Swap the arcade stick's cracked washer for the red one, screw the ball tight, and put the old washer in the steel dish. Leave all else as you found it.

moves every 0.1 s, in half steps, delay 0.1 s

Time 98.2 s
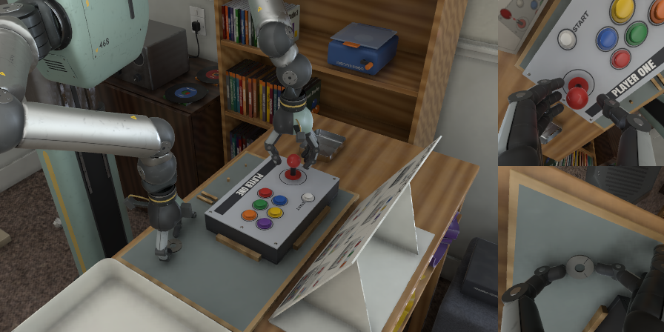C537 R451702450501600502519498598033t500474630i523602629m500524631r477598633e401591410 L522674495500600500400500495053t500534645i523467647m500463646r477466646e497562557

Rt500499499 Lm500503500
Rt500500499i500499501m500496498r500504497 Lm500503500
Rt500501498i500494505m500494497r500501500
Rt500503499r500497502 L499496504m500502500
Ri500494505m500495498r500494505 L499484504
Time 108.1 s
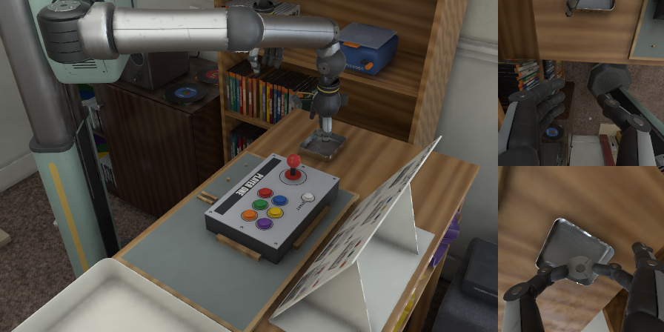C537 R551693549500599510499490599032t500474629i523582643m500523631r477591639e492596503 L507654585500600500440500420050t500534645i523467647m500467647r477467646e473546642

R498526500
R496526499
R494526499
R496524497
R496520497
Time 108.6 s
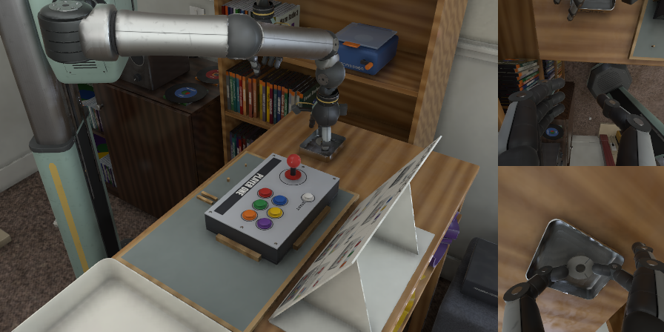C537 R551701549500599510499490599032t500474629i523582643m500523631r477591639e491601506 L507654585500600500440500420050t500534645i523467647m500467647r477467646e473546642

R496512499
R496502499
Rt500503499m500493497
R496498497
Rt500502500m500495498
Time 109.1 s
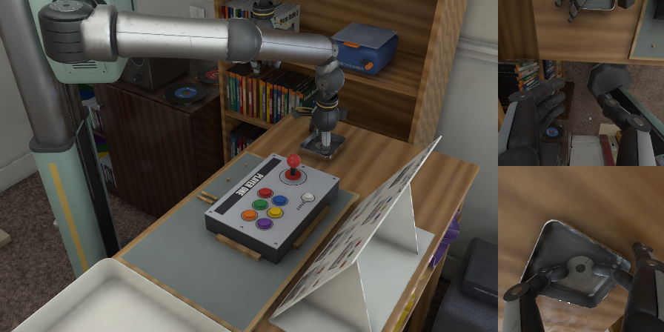C537 R551703549500599510499490599032t500473629i523582643m500523631r477591639e491602506 L507654585500600500440500420050t500534645i523467647m500467647r477467646e473546642

R496500497t500501500m500498500
Rt500499500m500501500
hold
R496498499t500498500m500502500
Rm500502500
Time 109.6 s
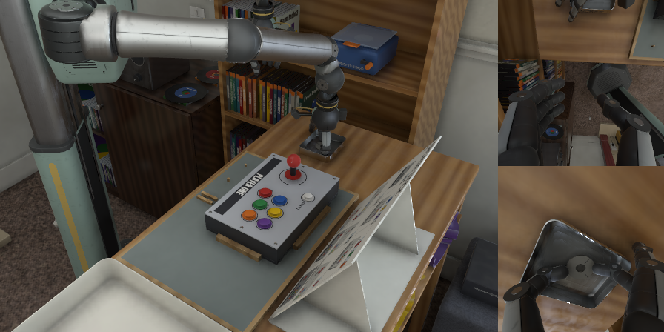C537 R551703549500599510499490599034t500473629i523582643m500524631r477591639e491602507 L507654585500600500440500420050t500534645i523467647m500467647r477467646e473546642

R496496497t500495500m500504500
R496494497t500493500i500507496m500505500r500504497
R496492497t500495500i500513492r500506496
R496480497t500499500i500513491r500505496
R496466497i500511492m500501499r500505496e503476496
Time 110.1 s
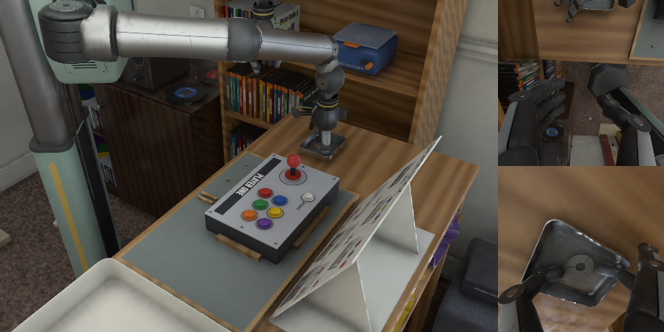C537 R551701549500599510499490599044t500467628i523593637m500529631r477594636e491601505 L507654585500600500440500420050t500534645i523467647m500467647r477467646e473546642

R496450499i500509493r500507494
R492438497r500507494
R484430496i500503497
R475428494i500501499
R462432495i500501499
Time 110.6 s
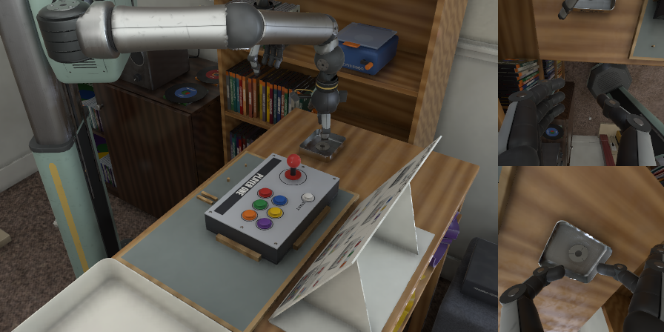C537 R547683548500599510499490599044t500468629i523600632m500530630r477602630e492589497 L507654585500600500440500420050t500534645i523467647m500467647r477467646e473546642

R455440492i500504497
R461452492
R475468494i500502498
R486484498
hold
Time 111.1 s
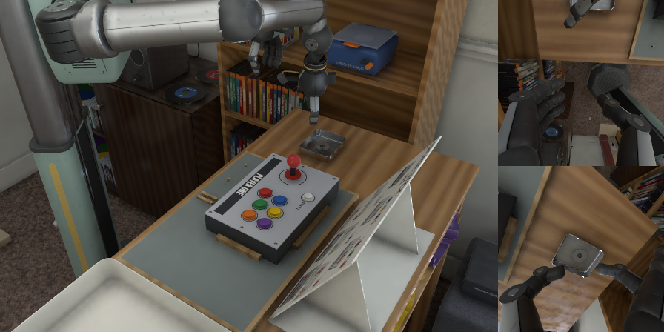C537 R540674547500599510499490599043t500468629i523603629m500530630r477602630e491582488 L507654585500600500440500420050t500534645i523467647m500467647r477467646e473546642

hold
hold
hold
hold
hold
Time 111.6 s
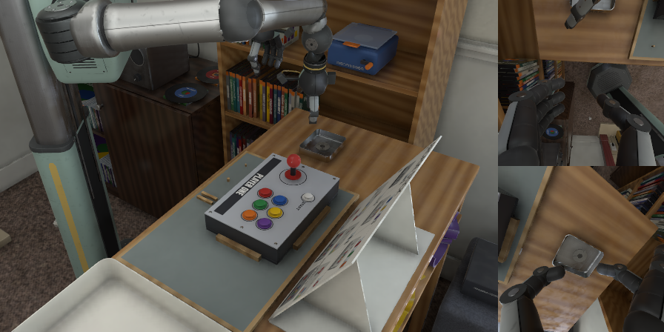C537 R540674547500599510499490599043t500468629i523603629m500530630r477602630e491583488 L507654585500600500440500420050t500534645i523467647m500467647r477467646e473546642

hold
hold
hold
hold
hold
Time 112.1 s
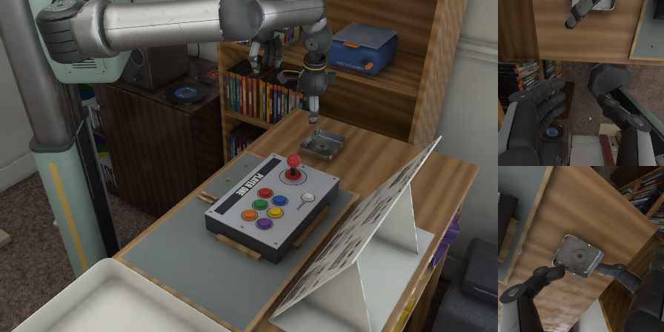C537 R540674547500599510499490599043t500468629i523603629m500530630r477602630e491583488 L507654585500600500440500420050t500534645i523467647m500467647r477467646e473546642

done
